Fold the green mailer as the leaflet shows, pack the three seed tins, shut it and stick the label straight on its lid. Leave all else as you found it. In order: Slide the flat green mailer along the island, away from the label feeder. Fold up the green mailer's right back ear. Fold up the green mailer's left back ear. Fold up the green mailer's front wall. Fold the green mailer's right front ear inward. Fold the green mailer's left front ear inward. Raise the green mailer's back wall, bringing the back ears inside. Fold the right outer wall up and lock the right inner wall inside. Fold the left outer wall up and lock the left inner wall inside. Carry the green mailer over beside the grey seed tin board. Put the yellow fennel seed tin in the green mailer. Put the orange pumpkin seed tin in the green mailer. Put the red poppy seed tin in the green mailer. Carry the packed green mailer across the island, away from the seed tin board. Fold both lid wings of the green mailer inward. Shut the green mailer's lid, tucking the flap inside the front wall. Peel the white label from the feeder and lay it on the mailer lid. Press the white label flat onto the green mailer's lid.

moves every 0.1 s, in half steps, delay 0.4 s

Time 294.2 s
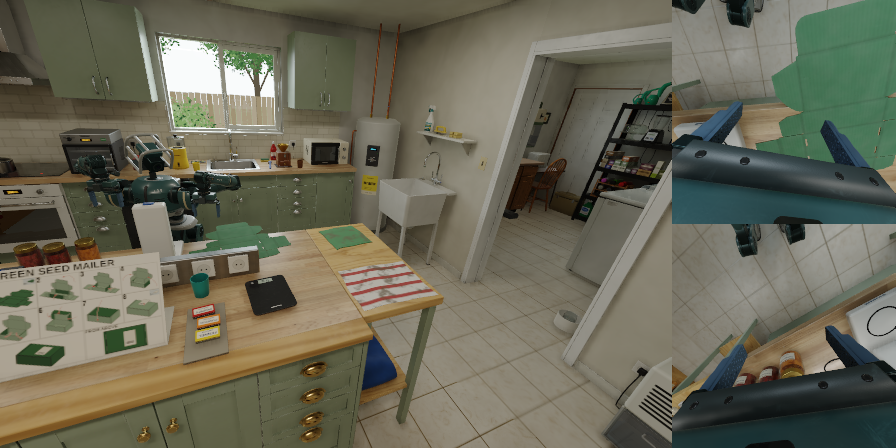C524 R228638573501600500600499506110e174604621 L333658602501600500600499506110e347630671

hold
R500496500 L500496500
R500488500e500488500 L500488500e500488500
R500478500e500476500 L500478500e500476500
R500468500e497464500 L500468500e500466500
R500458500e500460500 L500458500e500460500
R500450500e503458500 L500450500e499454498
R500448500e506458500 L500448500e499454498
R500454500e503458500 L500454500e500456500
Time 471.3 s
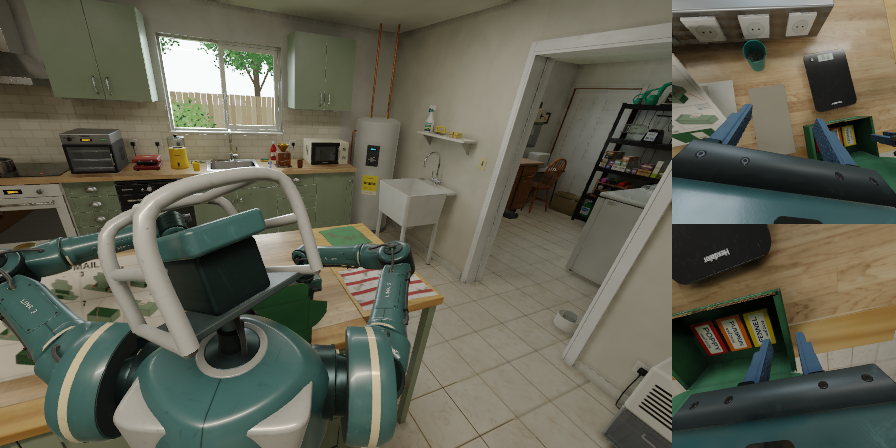C524 R481667441500600500593500537033e544592405 L401626436500587550600500501085e342588364

hold
R499528498500500500497
R497556500
R500568500 L500500500
R500558500500500500488
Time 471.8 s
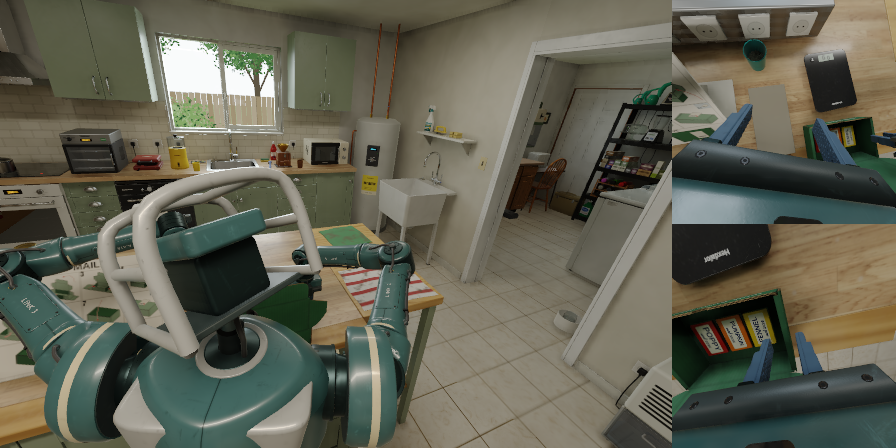C524 R481667441500600500593500537033e544592405 L402627436499587550600500502085e342588364

R500538500
R500518500
R500506500
hold
hold
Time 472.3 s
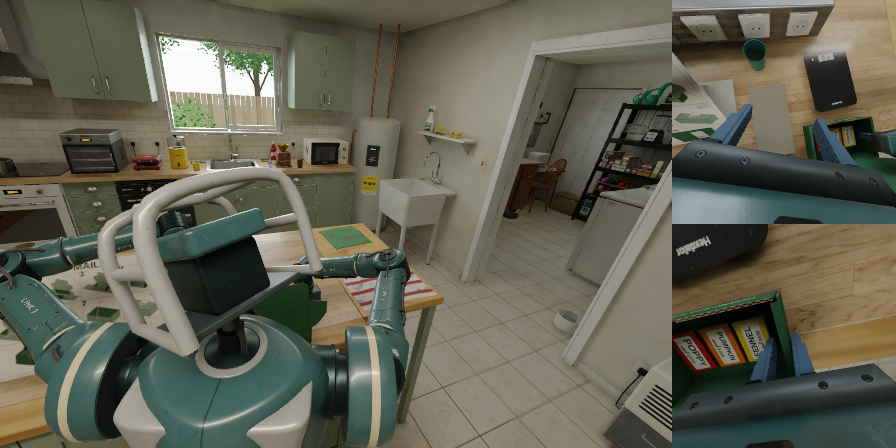C524 R481681441500600500593500537018e542600407 L402626436499587550600500502085e342588364

R500500500500500500482
hold
hold
hold
R499494498
R499482498
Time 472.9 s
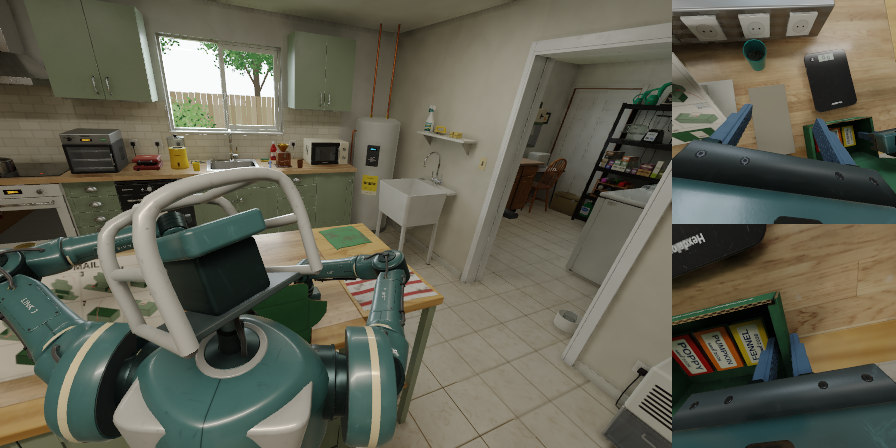C524 R481682441500600500593500537009e542600407 L402626436499587550600500502085e342588364

R500458500
R498426501
R507406496498504501500
R519402489498510501500
R537416479500516500500
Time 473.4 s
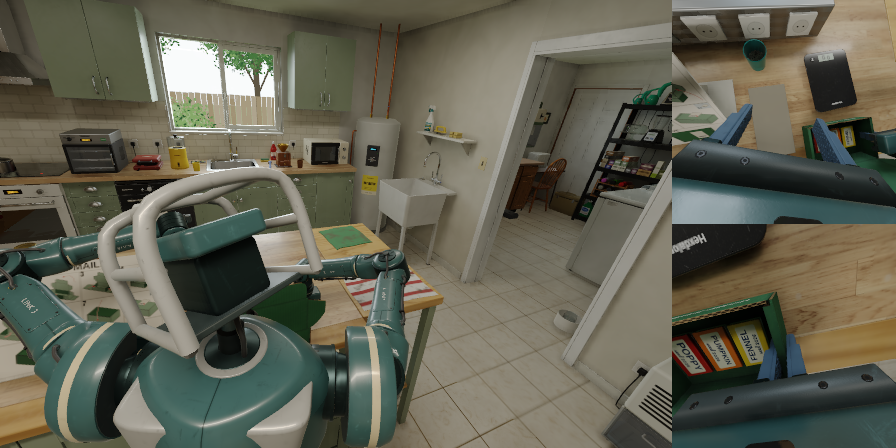C524 R481680440501600500593499537009e543598407 L402626436499587550600500502085e342588364

R558438467500522500500
R572456458498526501500e572468455
R573468456498528501500
R567476459498528501500
R557482465498528501500
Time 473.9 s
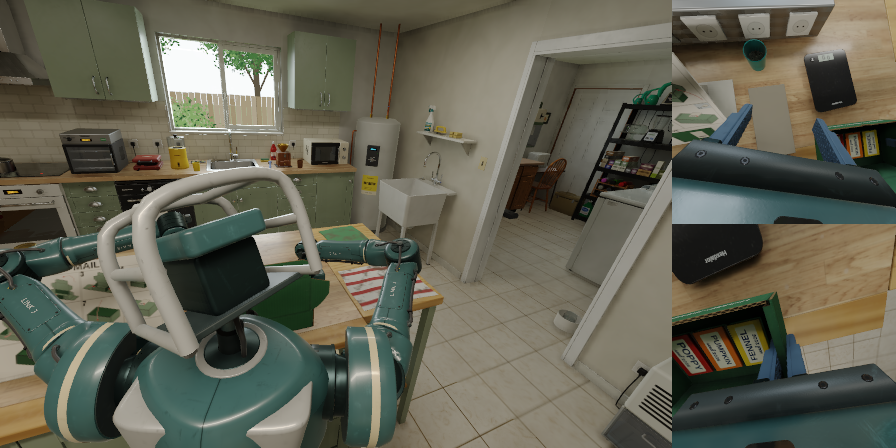C524 R487657437501600501596499529009e553586400 L402626436499587550600500502085e342588364

R540488476498522501500
R518494490
R503498497500502500500
hold
hold
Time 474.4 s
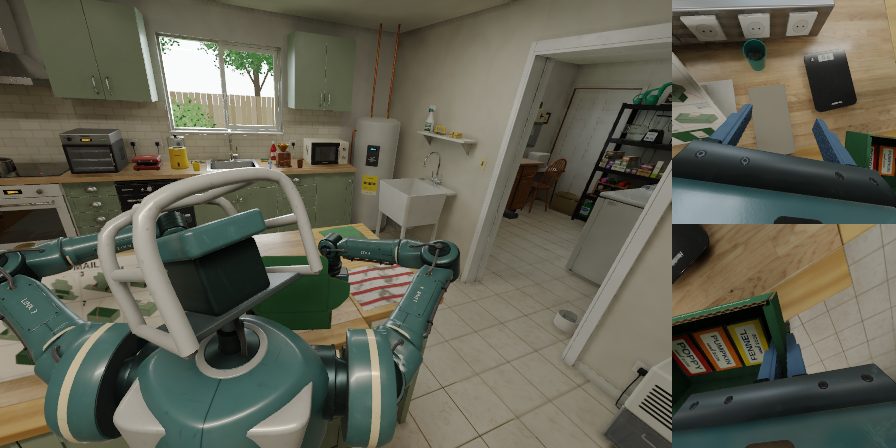C524 R505650427500600500600500503009e569583389 L402626436499587550600500502085e342588364

B500500498
B500499492
B501498483
R501500502500500503500 B502497473
R501500502 B503495465
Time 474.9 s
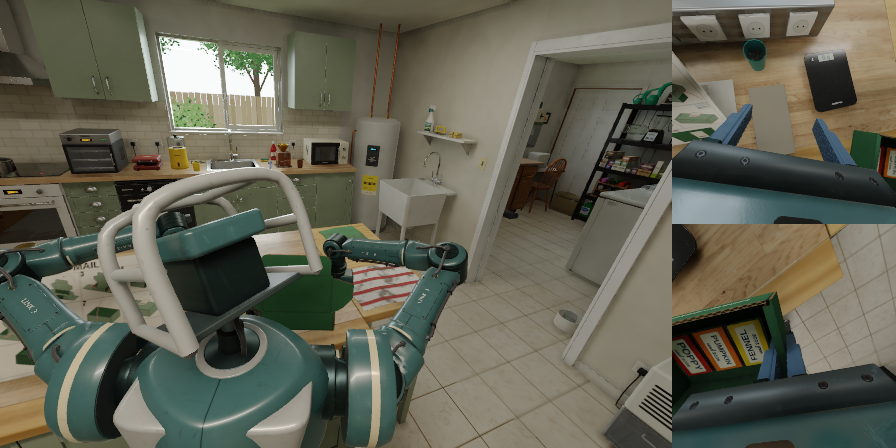C524 R506650426501600500600499501009e569582388 L402626436499587550600500502085e342588364

B503494456
B504494449
B504493442
B504492436
B504491430
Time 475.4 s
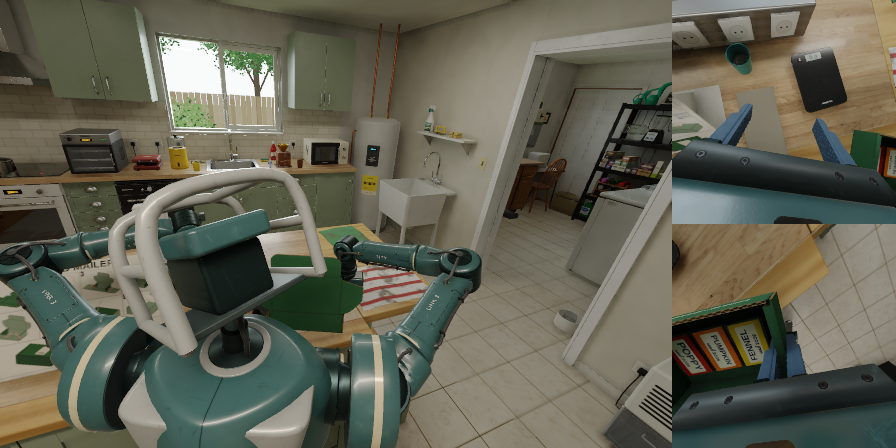C524 R519650422500600500600500491009e578583377 L417627444505587550600500491085e350588379

B505491426
B506490422
B506490420
B505490419
B505490418
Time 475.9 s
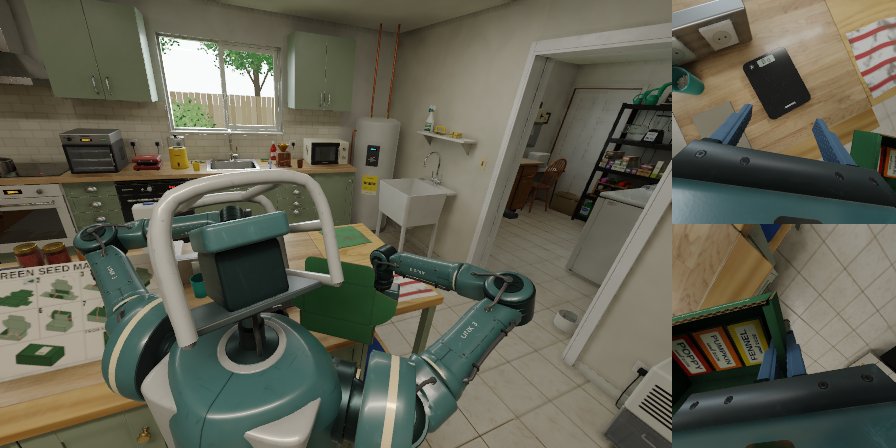C524 R545650410500600500595500469009e594583350 L449626453515587548595500470085e372588408

B505490419
B505490421
B505490423
B505491427
B505492431
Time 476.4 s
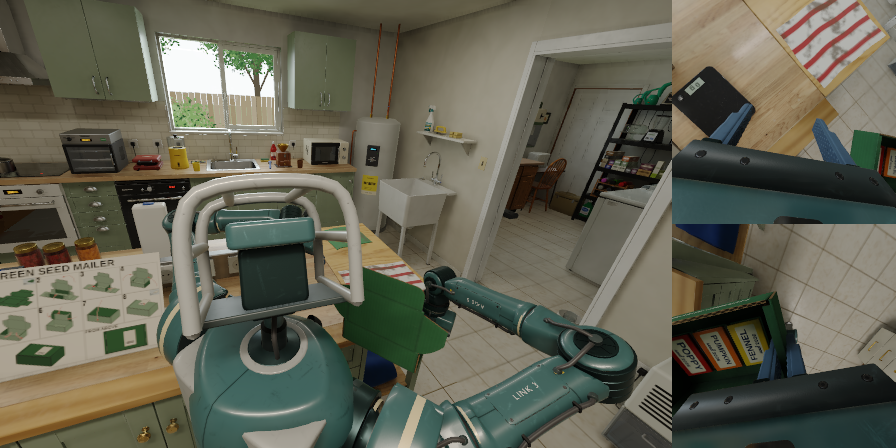C524 R574650385500600500581500442009e603583312 L496626455529587541582500442085e409588434

B505492437
B504493443
B503494451
B503495459
B503496467
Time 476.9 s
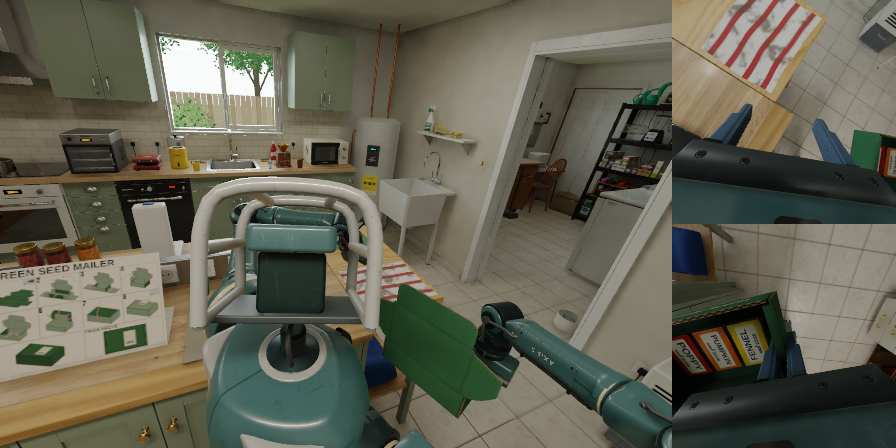C524 R593650355500600500562500422009e601583278 L538626443539587531563500422085e447588448

B502497475
B501498484
hold
B502500499
B507499500
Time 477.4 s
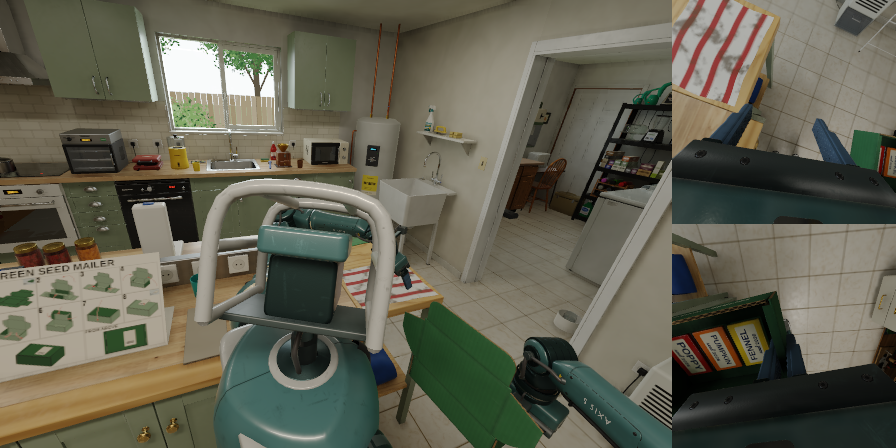C524 R600650335500600500549500413009e596583260 L560626432544587524549500413085e469588450

B514498499
B520497499
B525497498
B530496498
B536496497
